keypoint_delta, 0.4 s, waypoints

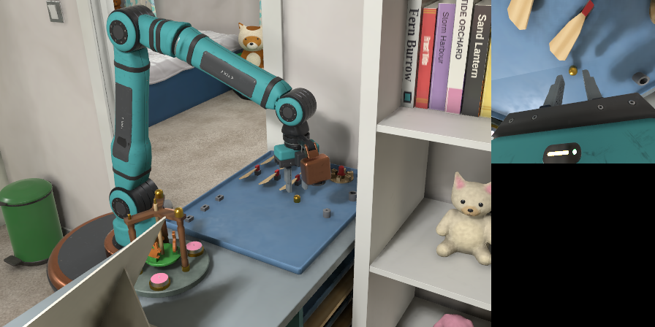R 102 663 1278, -1 100 0, 95 0 31, 35. Camera 1494, -2 42 91, 100 6 0

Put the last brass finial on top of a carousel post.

R500533499
